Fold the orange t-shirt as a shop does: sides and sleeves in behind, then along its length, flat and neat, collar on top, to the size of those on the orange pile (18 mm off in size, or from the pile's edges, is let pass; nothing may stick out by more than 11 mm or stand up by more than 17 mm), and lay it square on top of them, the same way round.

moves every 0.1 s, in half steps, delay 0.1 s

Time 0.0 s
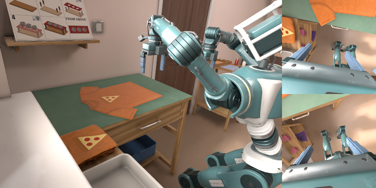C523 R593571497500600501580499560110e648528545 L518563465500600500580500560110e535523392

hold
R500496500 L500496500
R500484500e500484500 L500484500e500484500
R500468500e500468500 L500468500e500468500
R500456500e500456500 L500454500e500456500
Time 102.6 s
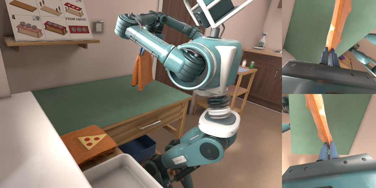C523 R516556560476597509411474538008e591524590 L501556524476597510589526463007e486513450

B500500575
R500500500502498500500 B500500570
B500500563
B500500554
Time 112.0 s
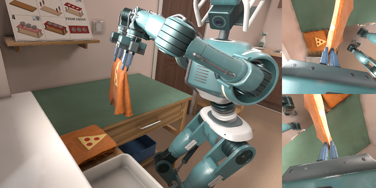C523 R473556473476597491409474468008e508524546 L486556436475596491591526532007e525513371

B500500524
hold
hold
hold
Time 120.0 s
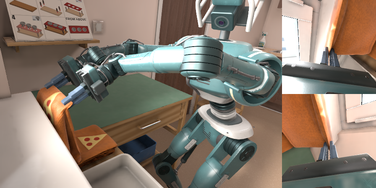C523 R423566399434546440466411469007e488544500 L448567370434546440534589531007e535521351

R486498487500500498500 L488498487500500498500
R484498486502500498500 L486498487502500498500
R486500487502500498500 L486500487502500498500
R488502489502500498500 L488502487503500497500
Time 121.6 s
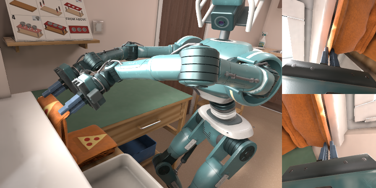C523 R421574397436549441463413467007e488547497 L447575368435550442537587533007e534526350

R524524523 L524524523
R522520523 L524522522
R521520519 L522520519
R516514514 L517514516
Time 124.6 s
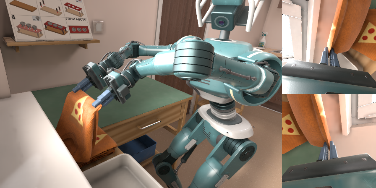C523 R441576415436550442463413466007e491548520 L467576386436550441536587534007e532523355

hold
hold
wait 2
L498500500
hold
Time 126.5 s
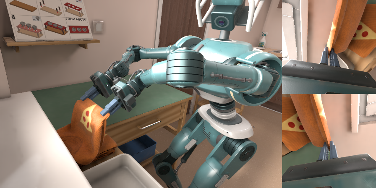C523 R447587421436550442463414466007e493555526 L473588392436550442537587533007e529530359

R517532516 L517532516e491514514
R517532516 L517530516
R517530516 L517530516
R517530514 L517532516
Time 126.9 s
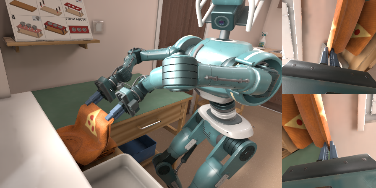C523 R450594424436550442463414466007e496559529 L477594395436550442537587533007e527534362

R515530516 L517530514
R515530516 L517530514
R515528516 L515530516
R516526514e508508512 L514526513
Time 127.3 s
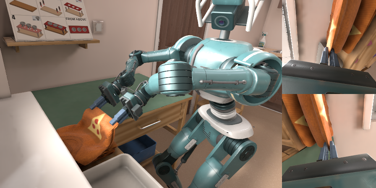C523 R454600427436550442463414466007e498563532 L480601398436550442537587533007e525539365

R512520511 L512520511
R509514508 L510514508
R507512506 L507510506
L503506503
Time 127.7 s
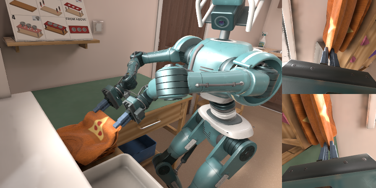C523 R457605430436550442463414466007e499565535 L483605401436550442537587533007e525542367

hold
hold
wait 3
R503504505 L503506503
R507510508 L507510506
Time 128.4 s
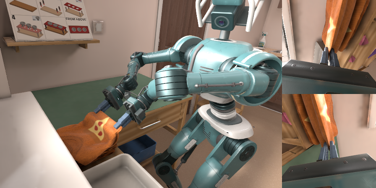C523 R457606430436550442463414466007e500565535 L483606401436550442537587533007e524543368

R510516512 L510516510
R514520513 L512518513
R517524516 L515524516502500502500
R517524516498498502500 L517526516e496518520
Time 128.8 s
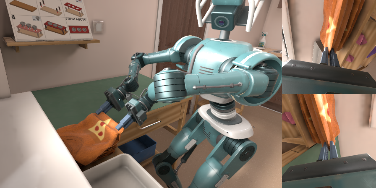C523 R459609432436550442463414466007e501567537 L485609403436550442537587533007e524546370

R515524516 L517524516
R515520516 L516520514
R514518513 L514520511
R512518511 L512518511
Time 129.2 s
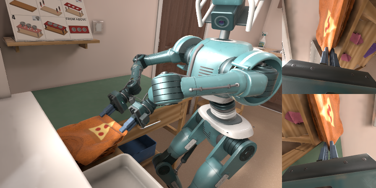C523 R463613435436549441463413467007e504569540 L489614406436550442537587534007e523549373

R509514508 L508514510
R505510505 L505510505
R503508505 L505506503
L503504503
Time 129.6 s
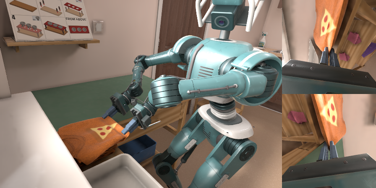C523 R465616437436549441463413467007e506571542 L491617408436550442537587534007e523552375

R502502500
hold
hold
hold
L500500500
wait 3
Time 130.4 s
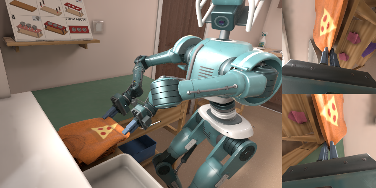C523 R465617437436550441463413467007e506571542 L491618409436550442537587534007e523553376

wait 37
R498500500 L498500498
R496500499
R495500497 L495500495
R495500495 L493500494
R493500492 L491502492
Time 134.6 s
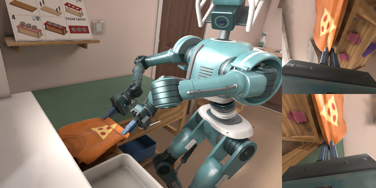C523 R464617437436550441463413467007e506571541 L491618408436550442537587534007e523553375

R490500492 L491502492
R490502492502500500500 L491502492
R490502492 L490500490
R492502490 L490500490
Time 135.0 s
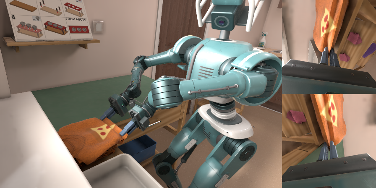C523 R463618435436550442463413466007e505572540 L489618406436550442537587534007e523552374

R492500490 L490502490
R491500494500502500500 L491502492
R491502494 L493500494
R495502495 L495500495
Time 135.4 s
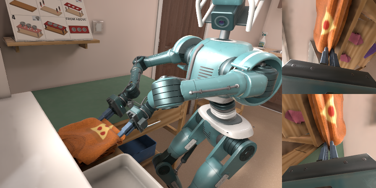C523 R461618434436550442463414466007e504572537 L487619404436550442537587534007e524552372

R497500497
R498500500 L498500498
hold
hold
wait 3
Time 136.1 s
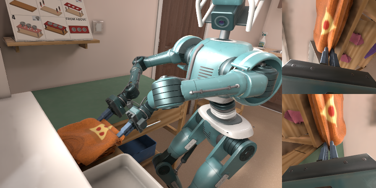C523 R460618433436550442463414466007e503572537 L486619404436550442537587534007e524552372

hold
R500498500502500498500 L500500500500500498500
R502496500503500497500 L502496502503500495500
R502494500505500495500 L503494503506500493500
R503492503508500493500 L505492503506500491500
R503488503508498490500 L505488505508500490500
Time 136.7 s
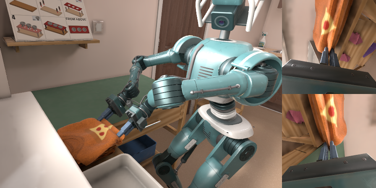C523 R460617433437553444461415464007e503570536 L487618404437553443539585536007e524551371

R503484503511498488500 L505486503511500488500e503480484
R503482503511500486500 L503484503511500488500
R502482500513500486500 L502482502511500486500
R500482500516500485500 L500482502516500485500
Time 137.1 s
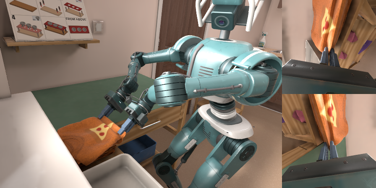C523 R461614434442562447454422458007e500564535 L488615405442562447546579541007e525547367

R500480500516500483500 L500480500518500481500
R500480498516500481500e479454475 L500480498519500479500
R498478498519500479500 L498480498519500479500
R497476497519500479500 L497478497519500479500
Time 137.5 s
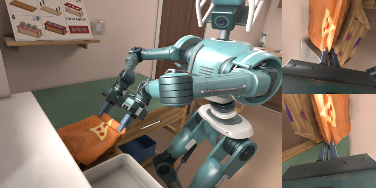C523 R461610434450574455445433450007e496556531 L488611405451575455556566550007e527544360

R498476498519500478500 L497476495519500479500
R497474495519500478500 L495474495519500479500
R495474495519498479500 L495476495517500479500
R495478495516498481500 L495478495516498481500
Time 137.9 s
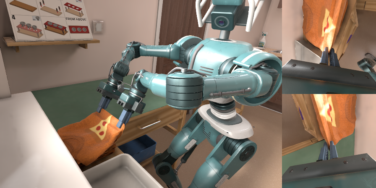C523 R460605433463586466436450442007e492548525 L487606404463587467564550558007e530541354

R497480495514500484500 L495482495514500484500
R497484495511500488500 L495484495511500488500
R498488498508500491500 L498488498508500491500e503492497
Le503488497
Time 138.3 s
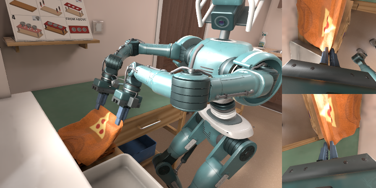C523 R459601432473593475431464437007e490544518 L486601403473593475569536562007e532540350

hold
hold
hold
hold
R500500500
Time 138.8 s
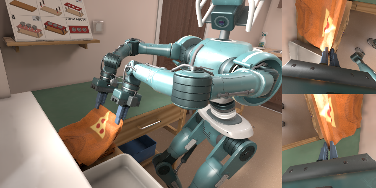C523 R459600432475594477431466437007e490544517 L485601403475594477570534563007e533539350

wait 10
R500498500 L500498500
R498494498502500498500 L498494500500500498500
R497486497503500497500 L497486497
R497476497503500497500 L497476497503500497500
R497468495503500495500 L497468495505500495500
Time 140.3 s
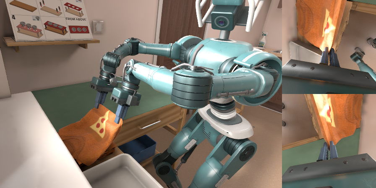C523 R459599432475594478430467436007e490543516 L485599403475594477570534563007e533538350

R495460495506500493500 L495460495506500493500
R493454494508500493500 L493454494506500493500
R495450495508500493500 L495452495506500493500
R497448495506500493500e500470482 L497450495508500493500
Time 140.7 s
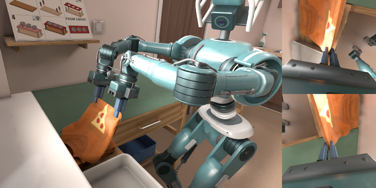C523 R458591431479596481429472435007e489539513 L484591402479596481571528564007e534535349

R498450498506500493500e500466480 L498450498508500493500
R498448500508500493500 L498450498506498493500
R500450500508500493500 L500448500506500493500
R500450498506500493500 L500448502506500493500
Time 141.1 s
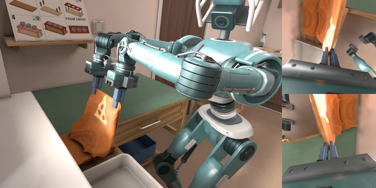C523 R457580430484598485428478434007e489533509 L483581401484598485572522566007e535531348

R500450500506500493500 L500450500505500495500
R500448500505500495500 L502450500505500495500
R502448500505500495500 L502448500505500495500
R502450500505500495500 L502448502503500495500e502472511
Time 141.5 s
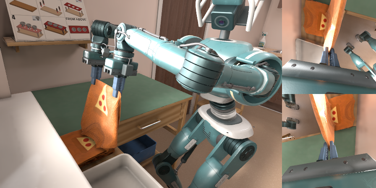C523 R457569430488599489427484434007e490528504 L483570401488599489573516566007e535527349

R502456502505500495500 L502456502503500495500e506464510
R502462502503500497500 L502464502503500495500e509462508
R502472500503500497500 L500472500503500497500e507472506
R500480500 L502480502
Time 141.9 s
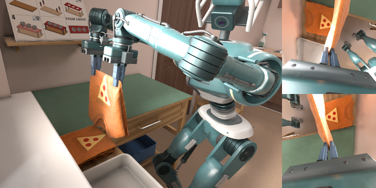C523 R457559430491599492426488433007e491523501 L483560402492599492574512567007e536520351

R501490506502498498500 L502490509502496498500
R501498515500496498500 L504498519502494498500
R499502524500492498500 L508502530500492498500
R499502533502490498500 L512502541500490498500
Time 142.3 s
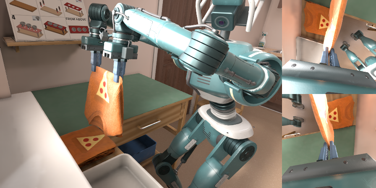C523 R457557431492599493427490432007e491522501 L484557404493599493572510569007e536518352

R500502539502486498500e503498535 L513502552502488498500
R501502545503484497500 L515502563502484498500
R500502555503482497500 L517502573502480498500
R501502562503478497500 L519504582502478498500
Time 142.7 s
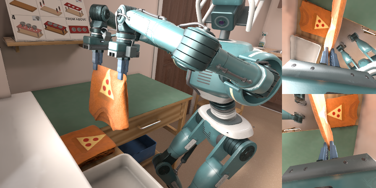C523 R457557439494600494434491425007e491522508 L487558414495600493566509575007e533517359

R503502564505476497500 L520504586504478499500
R503502562505476497500 L522504589504478499500e485490560
R503504562504478499500 L520504588504478499500e486488565
R505504562502478498500 L518504588505478497500
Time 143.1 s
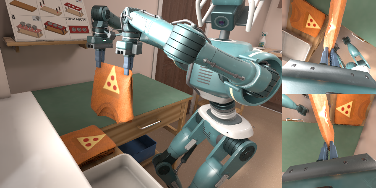C523 R458558452497600496447495415007e493524518 L491559432497600495553506585007e529516371

R505502562504478499500 L518502588504478499500
R505502560505478497500 L518504588504478499500
R505502554505480497500 L518504579504480499500
R504502548502482498500e515498534 L514504570504482499500
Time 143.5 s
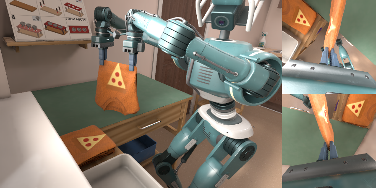C523 R459558465499600498461497408007e495526528 L495559451499600497539503592007e526515385

R504502538502484500500 L510502557504484501500
R503500531502488500500e513492523 L508502547502488500500
R501500525502490498500e511490517 L507500534502492498500
R501500516502492498500e510490512 L505500526502494498500
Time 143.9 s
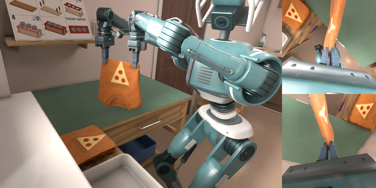C523 R460559474500600499472499404007e498526535 L497560464500600499528501596007e526515396

R502500509 L503500513502496500500
R502500502
L500500500
hold
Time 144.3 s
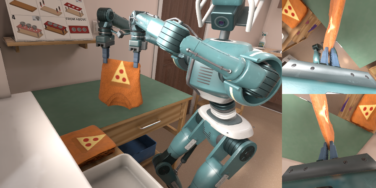C523 R460559476500600500475500403007e499525536 L498560467500600500525500597007e527515399

hold
B500500498
B500500491
B500500479
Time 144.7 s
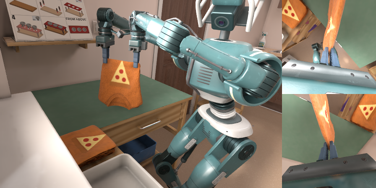C523 R460559477500600500475500403007e500525536 L498560467500600500525500597007e526515399

B500500465
B500500452
B500500441
B500500432
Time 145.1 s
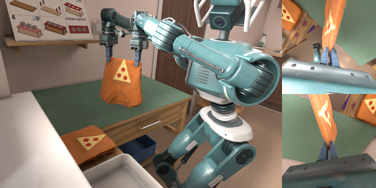C523 R463559489500600500466500406007e508525545 L500560476500600500534500594007e522515406

B500500427
B500500424
B500500423
B500500425
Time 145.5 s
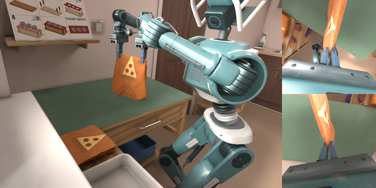C523 R475559516500600500447500415007e530525561 L508560495500600500553500585007e515515422

B500500430
B500500438
B500500447
B500500458
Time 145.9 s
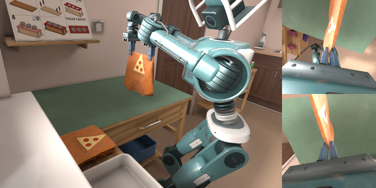C523 R491559539500600500431500428007e555525572 L519560512500600500569500572007e511515439

B500500471
B500500485
hold
hold
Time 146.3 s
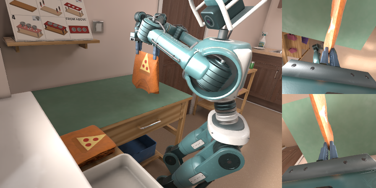C523 R500559548500600500424500435007e566525575 L525560519500600500576500565007e510515447

hold
L500500500
hold
hold
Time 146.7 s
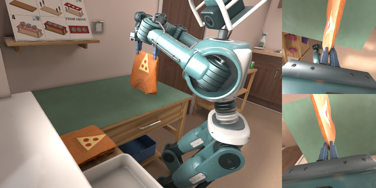C523 R500559548500600500424500435007e566525575 L525560519500600500576500565007e510515447

hold
hold
hold
hold
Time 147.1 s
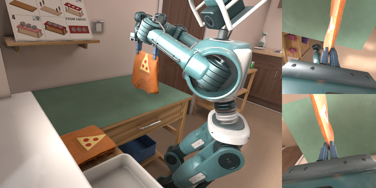C523 R500559548500600500424500435007e566525575 L525560519500600500576500565007e510515447

hold
hold
hold
R500506500500500498500 L500506500500500498500
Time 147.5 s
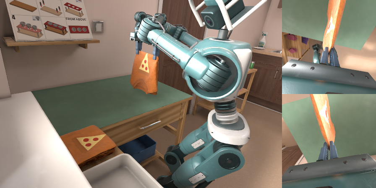C523 R500559548500600500424500435007e566525575 L525560519500600500576500565007e510515447

R500512500503500497500 L500512500503500497500
R500520500505500495500 L500518498505500495500
R500524498505500495500 L500522498505500495500
R500530498508502493500 L498528498506500493500
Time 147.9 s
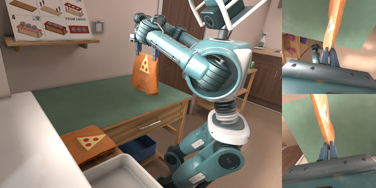C523 R500561548503600502425503434007e565525574 L525562519502600502575497566007e508517445

R500532498508502491500 L498532498508500490500
R498532498508500490500 L499532496508500490500
R497530495508500490500e482494488 L499530496508502490500
R497526495508500491500e484486486 L497526495508502491500
